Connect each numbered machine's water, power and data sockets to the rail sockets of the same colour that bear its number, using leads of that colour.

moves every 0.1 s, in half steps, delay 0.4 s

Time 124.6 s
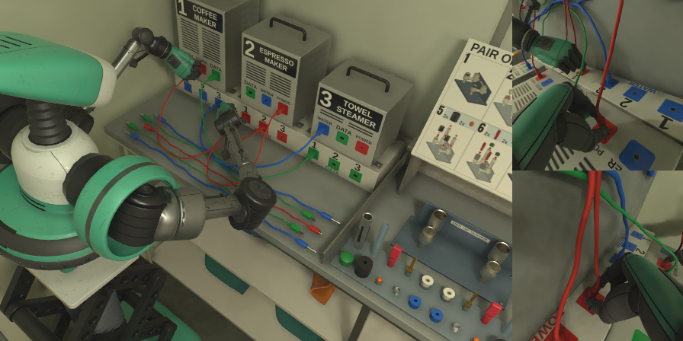C545 R497734540563544564423527557001t517536624i516559625m506545563r490543556l478542551e502696416 L459708572552549570446455572001t517463624i516440625m507455562r490457556l478458551e374709503

Rt500499500 Lt500501500i499499500
Rt500499500i500502500 Lt499501500i499498500
R500500500t500498500i500502500 Lt500502500i500498500
R495500494t499494500i499505500m500500502r500499502l500499501 L497500493t499506500i500495499m500500502r500501502l500501501
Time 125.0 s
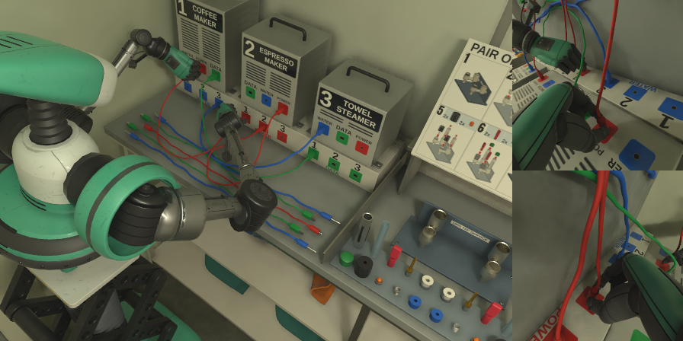C545 R497734540562540567422527556002t517535624i517560626m506545563r490543556l478542551e503697415 L459708572557545569448455572002t517464624i517439626m507455562r490457556l478458551e372710502

R490500487t498494500m500497504r500497503l501498505 L491500485t498507500m500503504r500504503l500500503
R486502480t498496500m500497505r500498506l500499503 L484502481t498505500i499498500m500502508r500502506l500501504
R484504479m500500507r500499504l501499505 L484502481m499501507r500501504l501503504
R490502487m500501505l500499504 L491502486m499499506r500500503l501502505
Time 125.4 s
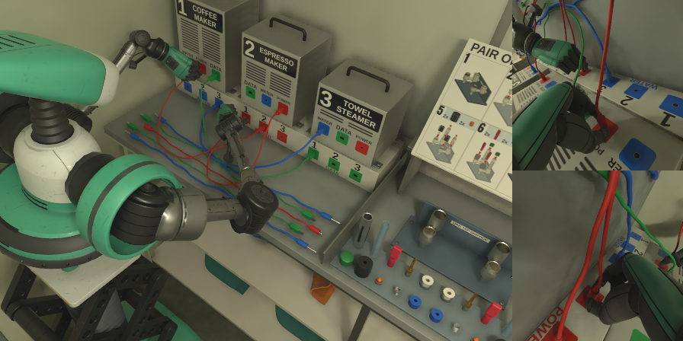C545 R498734541562538568422527556006t518533624i516562626m506545563r490543556l478542551e503697414 L459708572559543568448455573005t517466624i516437626m507455562r490457556l478458551e372711502

R496500495r500500502 Lm500500502r500500502
Rm500500502r500500502l500499502 Lm500500502r500500502l500500502
Rm500500502r500500502 L500500500m500500502r500500502l500500502
Rt500502500i500496499m500501503r500500503l501500501 Lt500498501i500504500m500499502r500500503
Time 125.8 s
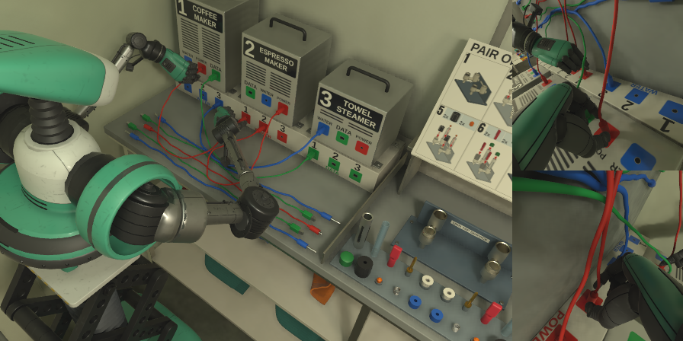C545 R495735537562538568422527556012t516528624i515567626m507542568r490540561l478540555e503699411 L456708569559543569448455573012t515472624i515433626m507457570r490460561l478460555e369713500

Rt499504501i500494500 L496500500t500496501i501506500
R497498499 Lt500495500i501506500
Rt500504500i500495500 L496500502t500494500i501506500
Rt500506500i500494500 L498500501t499494500i500506500
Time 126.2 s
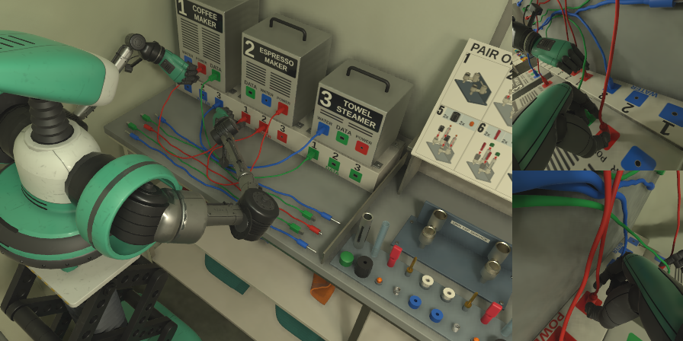C545 R495735537562538568422527556012t515527624i515567626m507543572r490540564l478539559e503700411 L456709568559543568448455573012t515473624i515433626m506457573r490460564l479461559e369714500

Rt500506500i501494500 Lt499495500i500506500
Rt500505500i501494500 Li500505500
Rt500504498i501495498 Lt501493497i501508497m500500499r500500499l500500499
Rt500508497i501492497m500500498r500501498l500500499 Lt502487495i503514494m500500497r500500497l500500497
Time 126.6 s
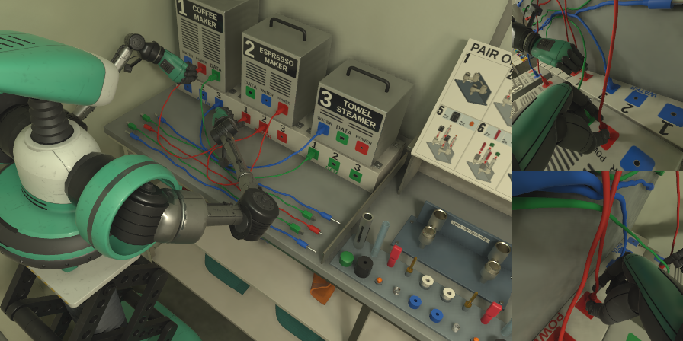C545 R494735537562538568422527556006t515531625i516561626m507544574r490540566l479539559e503700411 L456709568559543568448455573005t515468625i516440626m506456574r490460566l479461560e368714500

Rm500500497r500500497l500500498 Lt502479493i504520492l501500497
Rt500509498i501491498m500500497r500500497l500500497 Lm500500497r500500497
Rm500500497r500500497 Lt501482494m500500497r500500497l501499497
Rm500500497r500501498l500501498 Lt500485495i499517493m500500497
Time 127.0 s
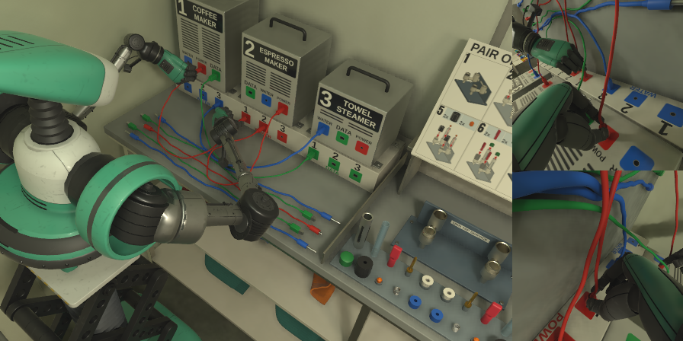C545 R494734537562538568422527556000t515535625i516556626m507544574r490540566l479539559e503700411 L455709568559543568448455573000t515464625i516444626m506456574r490460566l479461560e368714500

R506500504 L504502505t500483494i499519492m500500497r500500497l500500498
R511500508t501510497i502490496r500501499 L506502508t501482493m500500497r500500497l500500498
Rm500500499l501500499 L508500507m500500497l500500498
Rt500509498i501491497 Li504520492m500500497r499499498l500499498
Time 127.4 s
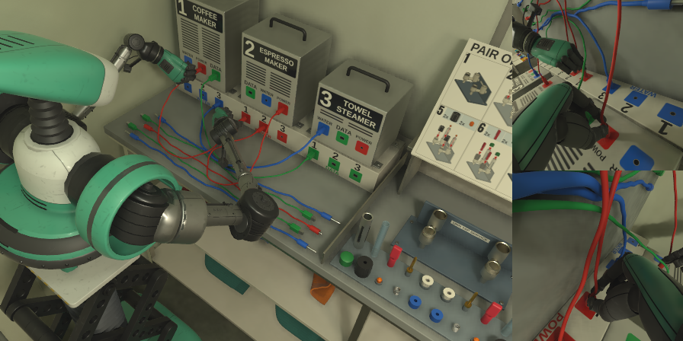C545 R494734536562538568422527556000t515536624i516555626m507544571r490540563l479539557e503700411 L455709568559543569448455573000t516461624i520445626m506456570r490460562l479461556e368714500

hold
Lm500499498r500499499l500499499
L508502507
R514502511 L511500510r500499499l500499499
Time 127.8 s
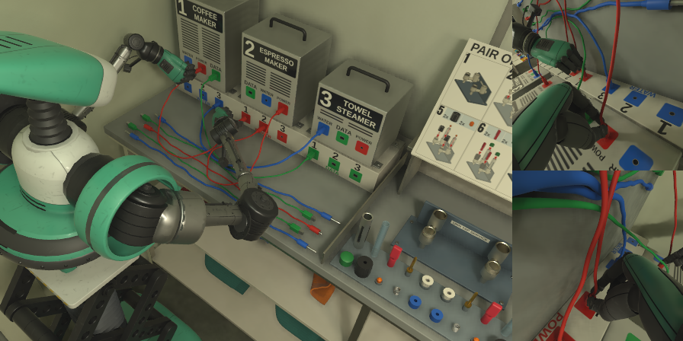C545 R494734537562538568422527556000t516537625i517555626m507544569r490541561l478540555e503699411 L455709568559543569448455573000t515461624i516445626m506456566r491460558l479460553e368713500

R518502514 L516500510
R521502517 L520500510
R525504519 L522502514m500500499r500498499
hold
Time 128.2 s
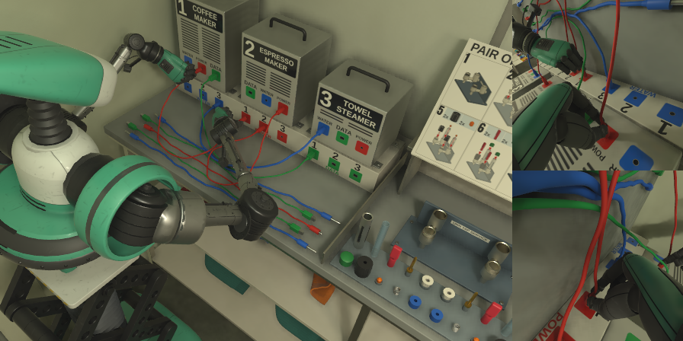C545 R494734537562538568422527556000t516537625i516555626m507544568r490541561l479540555e503699411 L455709568559543569448455573000t516461624i516445626m507455563r490459557l478459552e368713500

Lt498486494i503519492
Lt497491497i502513495m500500501r499500501
Lt497495499i502510497m500501503r500501502l501501502
R517504512 L516504515m500501504r500502503l501501503
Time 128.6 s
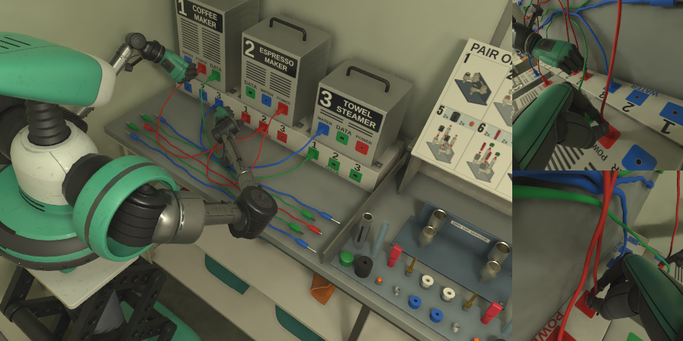C545 R495734537562538569421527556000t516537625i516555626m507544568r490541561l479540555e503699412 L456708568559543569448455573000t519459624i516444626m507455563r490457556l478458551e370713501

R506502504 L520506519
R494500496 L522506523t496495498m500500503r500501503l500501502
R492500497t500509497i502489496 L522506523
R496502500500500500500t500511496i502488496
